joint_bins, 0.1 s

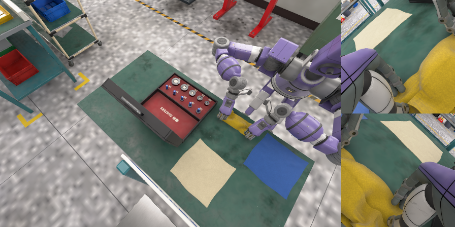R joints 112 78 -75 135 62 -66 47, 465 -226 16, 0 0 -100, 97 26 0, 19, tips 14 26 125, 21 60 126, 4 61 125, -13 60 122. L joints 126 20 -90 121 52 -88 87, 466 -58 16, 1 0 -100, -97 26 -1, 18, tips 14 -25 125, 21 -58 126, 4 -59 125, -13 -60 122. Torso joints 265. Base. Camera 1004 -182 919, -33 -30 -89, -66 76 -1

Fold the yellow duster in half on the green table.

128 128 128 128 128 128 128 8 128 128 128 128 126 128 128 127 128 128 127 128 128 128 128 128 128 128 128 32 128 128 128 128 130 128 128 129 128 128 129 128 128 128 128 128
